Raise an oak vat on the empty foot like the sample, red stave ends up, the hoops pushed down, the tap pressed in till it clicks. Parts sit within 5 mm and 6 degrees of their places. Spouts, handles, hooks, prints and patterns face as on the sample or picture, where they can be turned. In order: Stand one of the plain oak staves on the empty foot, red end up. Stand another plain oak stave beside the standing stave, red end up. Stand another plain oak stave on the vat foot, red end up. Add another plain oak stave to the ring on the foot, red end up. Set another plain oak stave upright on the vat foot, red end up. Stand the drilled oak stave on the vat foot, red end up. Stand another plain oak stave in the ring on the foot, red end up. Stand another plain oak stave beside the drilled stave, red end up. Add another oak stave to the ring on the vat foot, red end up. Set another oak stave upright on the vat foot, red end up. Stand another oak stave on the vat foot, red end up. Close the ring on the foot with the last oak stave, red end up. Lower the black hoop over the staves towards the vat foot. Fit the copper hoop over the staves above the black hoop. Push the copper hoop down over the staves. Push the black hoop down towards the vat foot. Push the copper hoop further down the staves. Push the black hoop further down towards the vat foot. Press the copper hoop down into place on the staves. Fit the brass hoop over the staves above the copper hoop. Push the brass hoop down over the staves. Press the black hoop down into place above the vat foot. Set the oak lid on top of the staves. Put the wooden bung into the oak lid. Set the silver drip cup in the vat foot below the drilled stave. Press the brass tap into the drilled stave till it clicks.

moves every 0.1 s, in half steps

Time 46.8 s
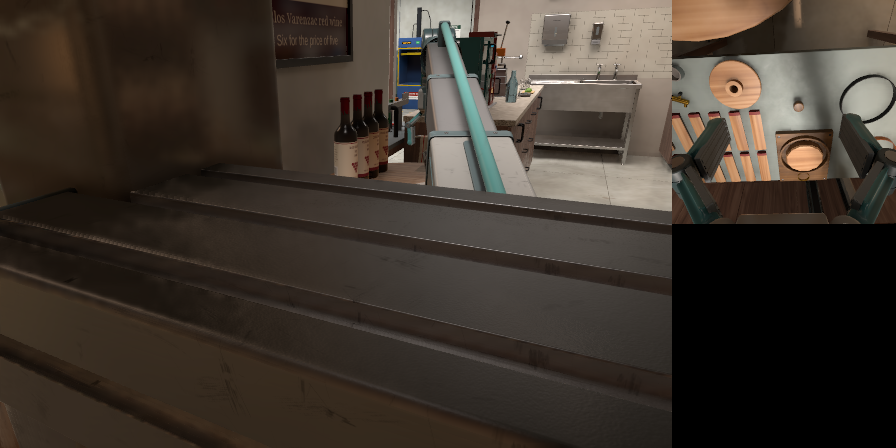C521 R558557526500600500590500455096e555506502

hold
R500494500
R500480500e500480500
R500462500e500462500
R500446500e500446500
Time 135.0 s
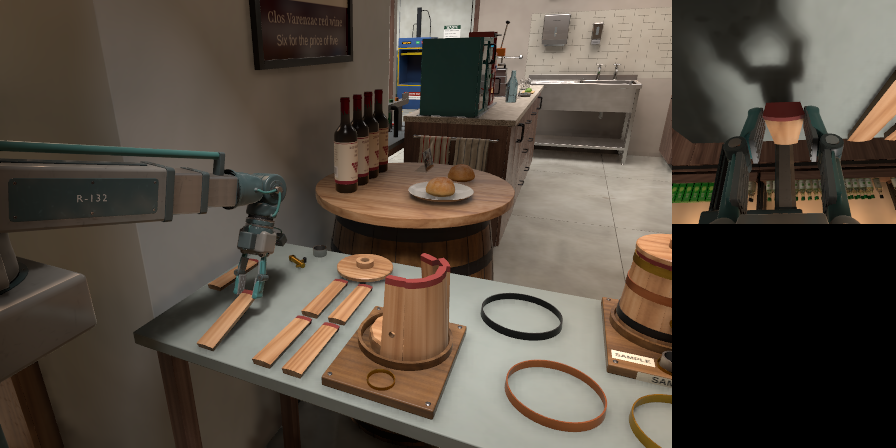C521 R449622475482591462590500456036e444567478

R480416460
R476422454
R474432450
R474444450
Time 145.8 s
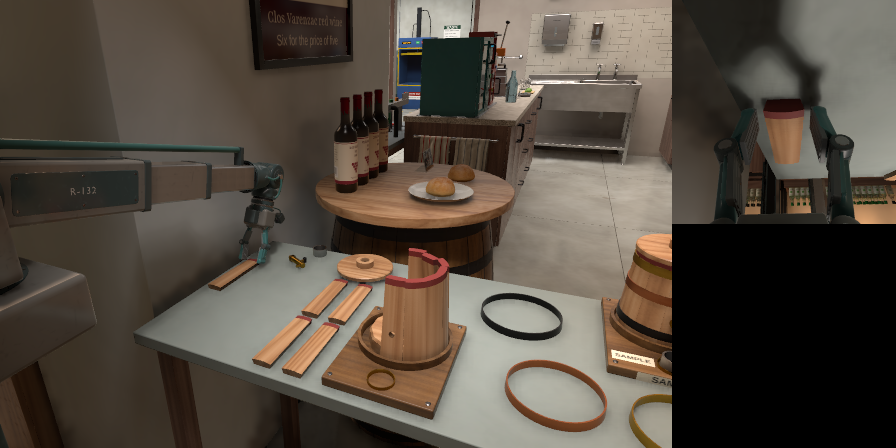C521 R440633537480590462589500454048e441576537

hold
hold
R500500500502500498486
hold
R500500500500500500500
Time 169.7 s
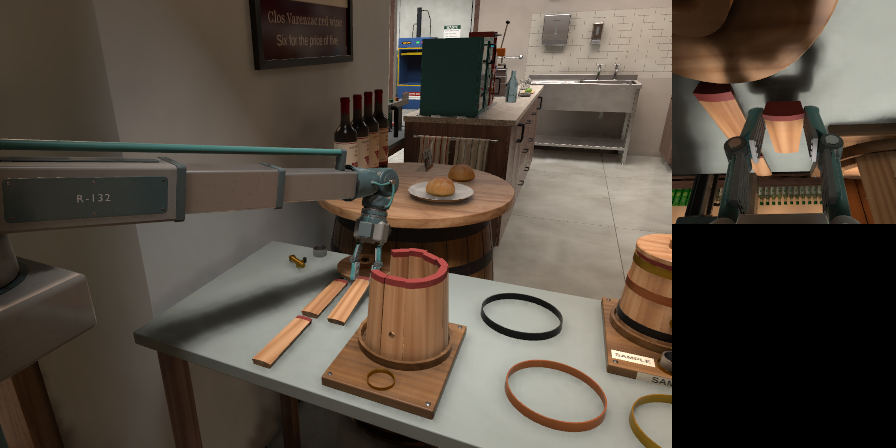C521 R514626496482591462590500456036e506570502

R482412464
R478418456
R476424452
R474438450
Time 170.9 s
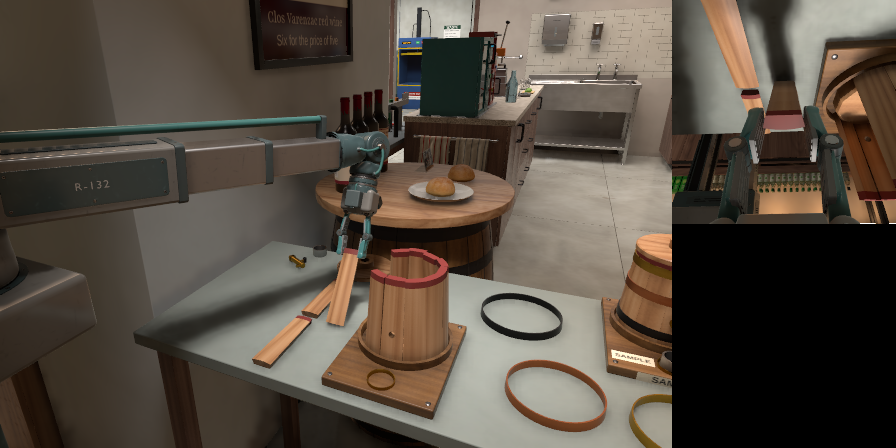C521 R507604481482591462590500456036e498551487

R500500500500500500490
R500500500500500500500
hold
hold
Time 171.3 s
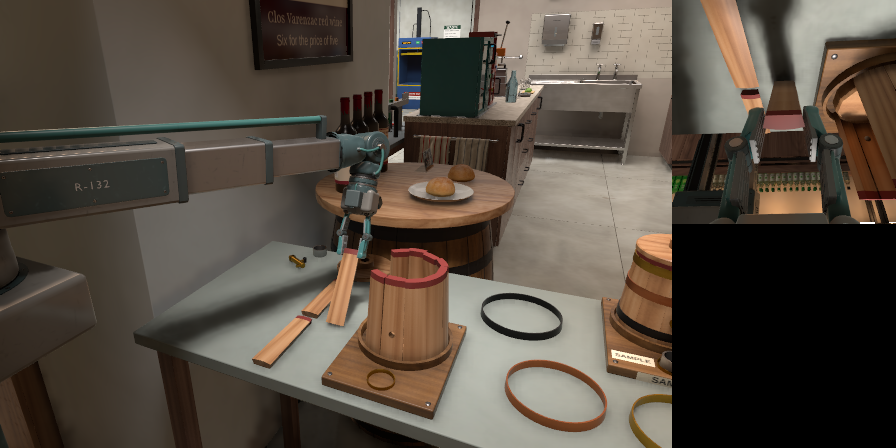C521 R507604481482591462590500456035e498551487

R496492494502502496500
R494480486508504492500
R488458472516508482500
R482442458522512474500
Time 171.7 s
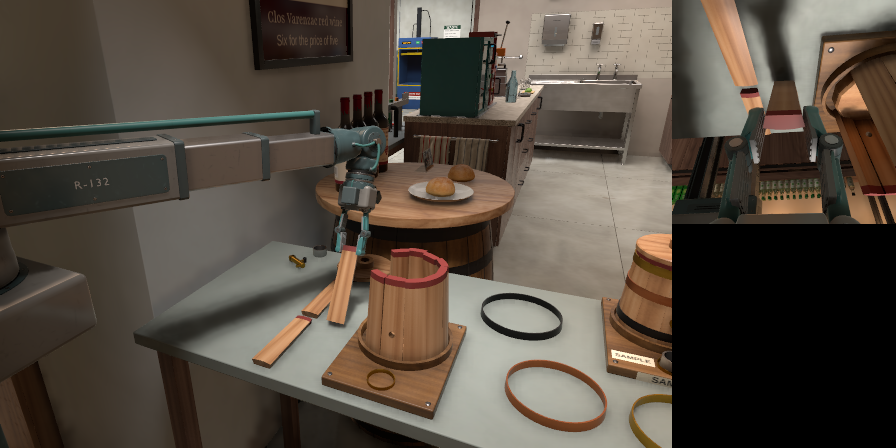C521 R506600478486594467589497454035e495547484

R478432446528520466500
R476432434530530462500
R482440420532546456500
R486452410534562454500
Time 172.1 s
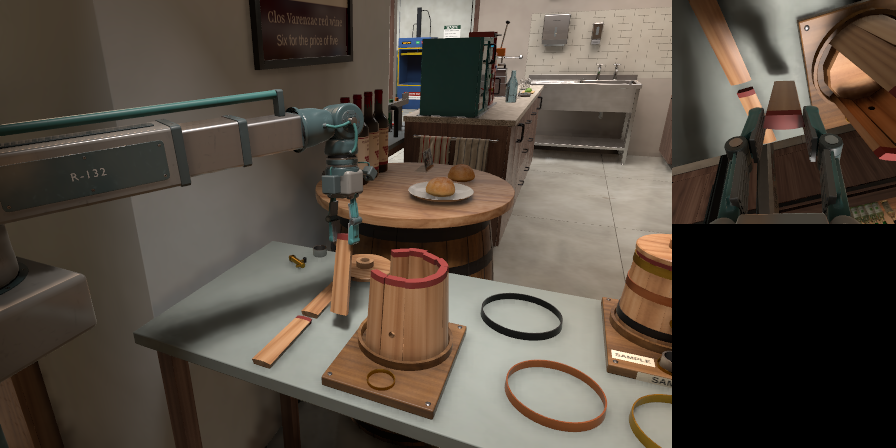C521 R503589467504599485576488436035e482535465

R490464400536578454500
R494474396538586456500
R500482398538586464500
R506488404536580470500
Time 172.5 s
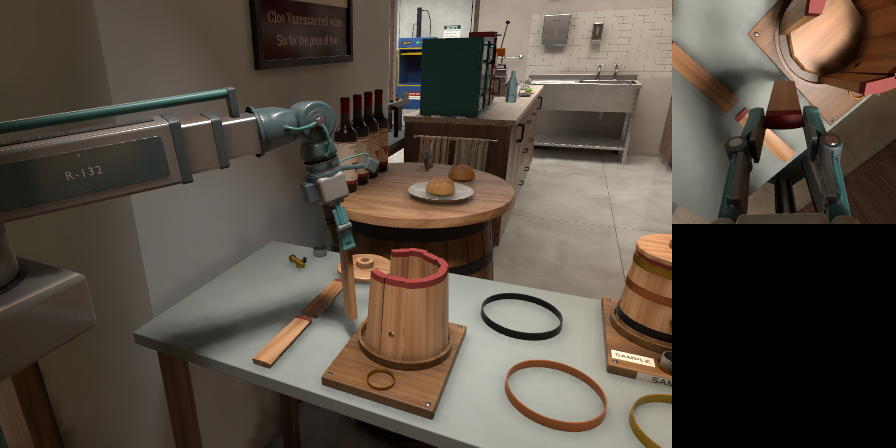C521 R502585450524597501534492406035e467531441

R514492422526566482500
R520496442516548490500
R518498466506528496500
hold
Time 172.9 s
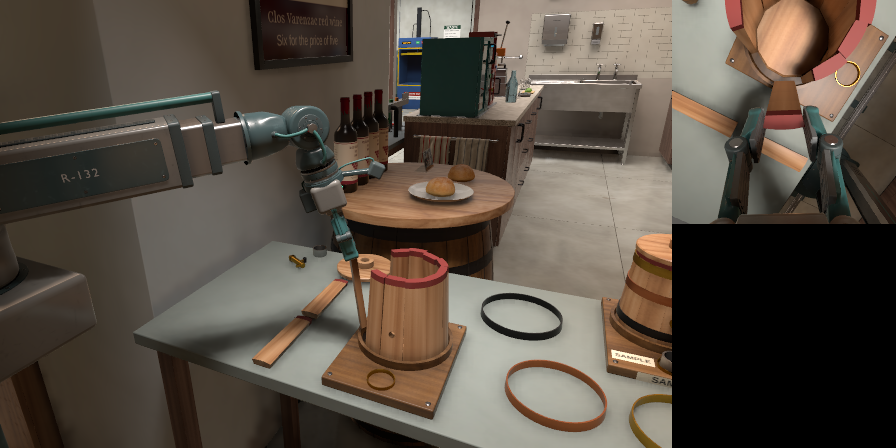C521 R505584441531595503508500400035e464532430

hold
hold
hold
R502504496
R504510492
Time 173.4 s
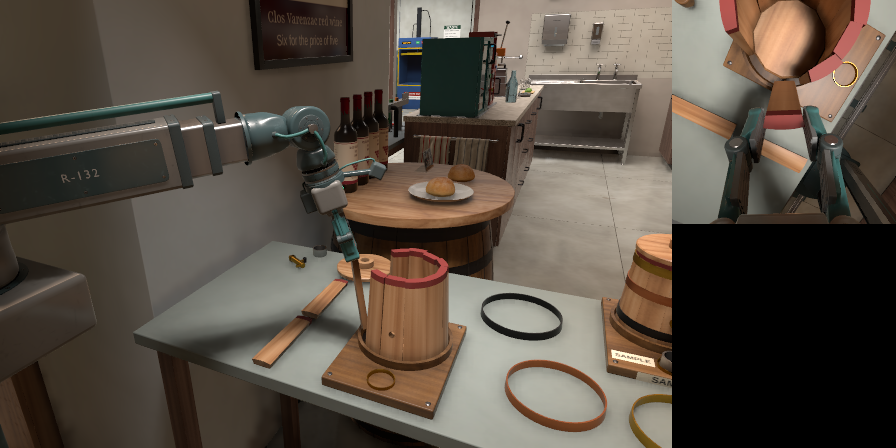C521 R505584440531595502507500400035e464532429

R506518488
R508524484
R508528486500500504500
R510528490500500506500
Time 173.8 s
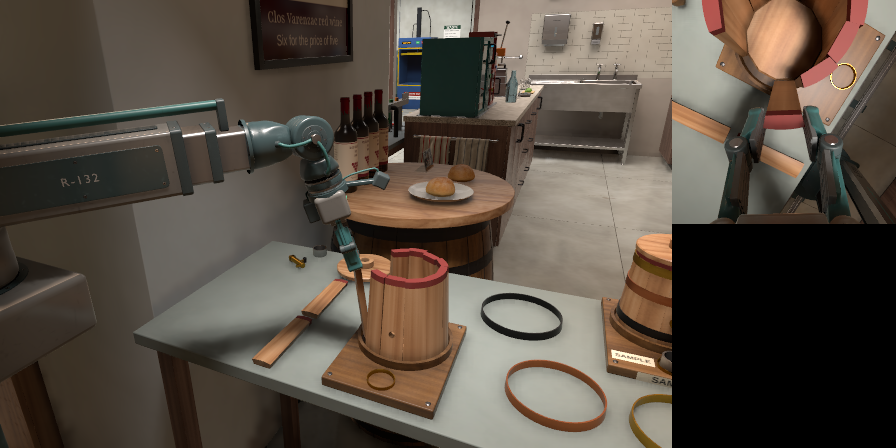C521 R507588438530595502507500400035e466535427

R514526496500500512500
R520520500500500514500
R520516502498500514500
R516512502498500512500
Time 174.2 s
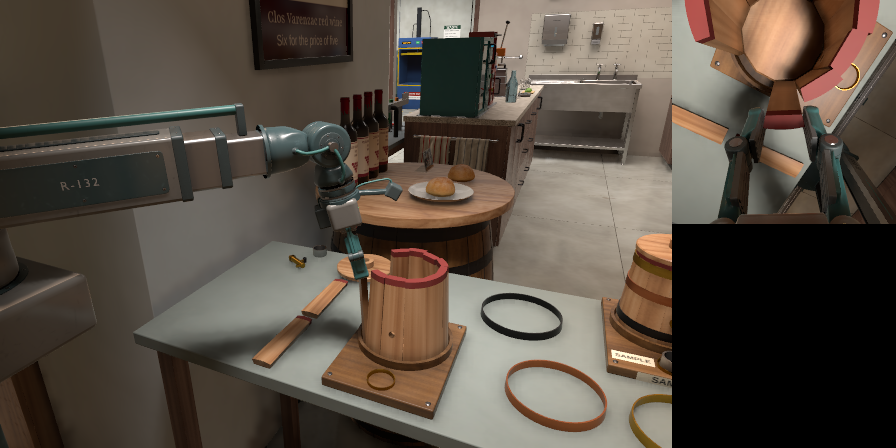C521 R510592438523597502507500400035e472537428

hold
R504504500
hold
hold
hold
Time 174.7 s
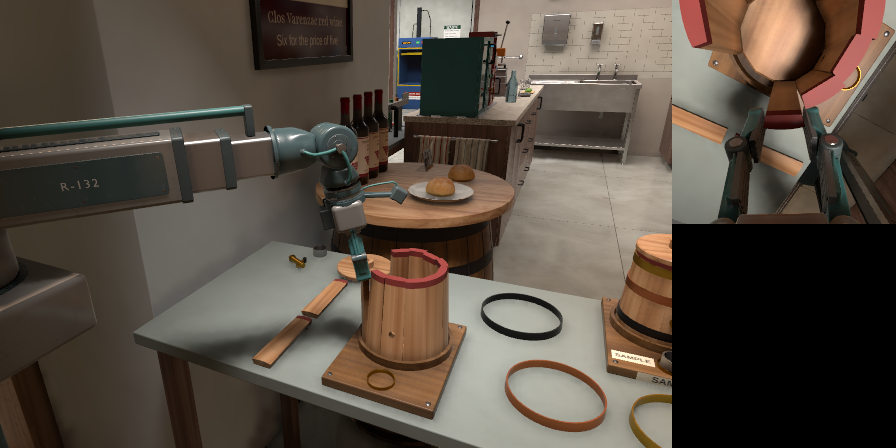C521 R510592438521598501507500400035e475537428

hold
R500500500500500500513
hold
hold
hold
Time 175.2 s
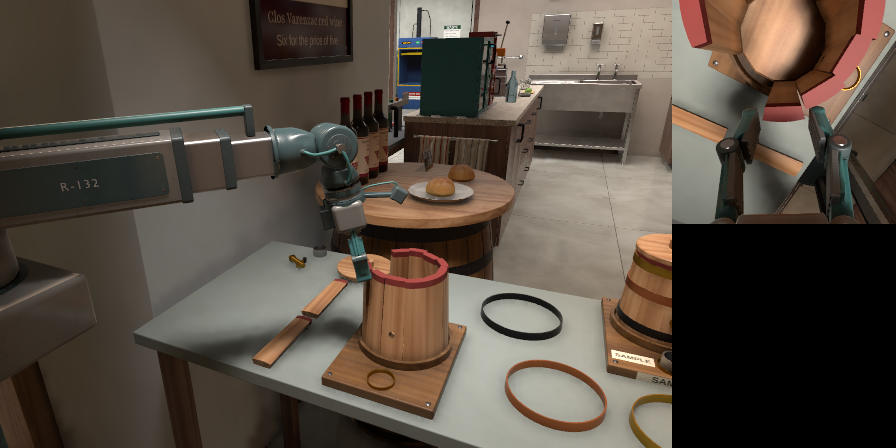C521 R510593438521598501507500400049e475538428

hold
hold
R500496500
R500486500
R496474498500498502500
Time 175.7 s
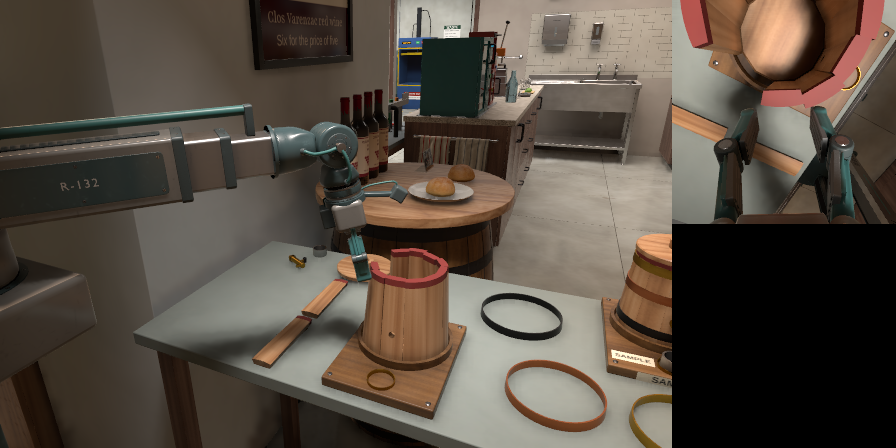C521 R510592438521598501507500400048e475537428

R476466494494488506500
R452470490486474510500
R428496500476458518500
R416532516470444526500
